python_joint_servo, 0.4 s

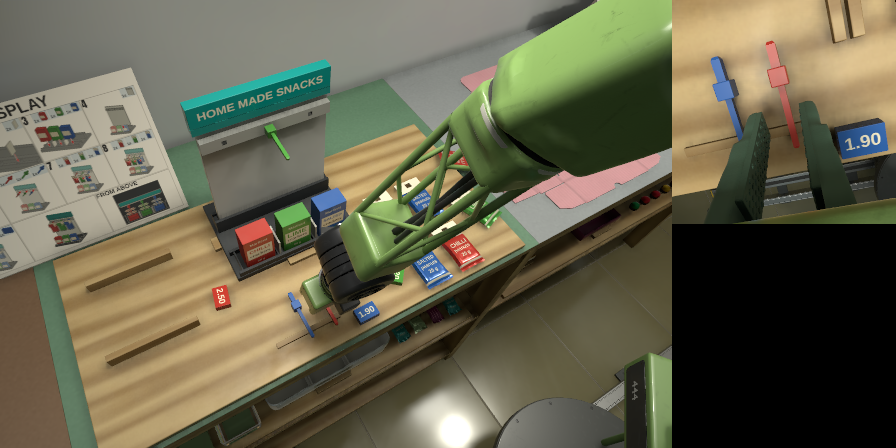R joints -4 34 123 -42 16 83, 753 -2 59, 19 -17 -97, -64 -77 1, 25. Torso joints 554. Base. Camera 646 336 806, 17 -55 -82, -93 -36 5
arm.servo_j([-0.062, 0.596, 2.146, -0.726, 0.280, 1.449])
arm.gripper.move(0.025)
torso.move(0.554)
base.move(0.000, 0.000, 0.000)

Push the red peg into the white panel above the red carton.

arm.servo_j([-0.038, 0.658, 2.126, -0.829, 0.243, 1.525])
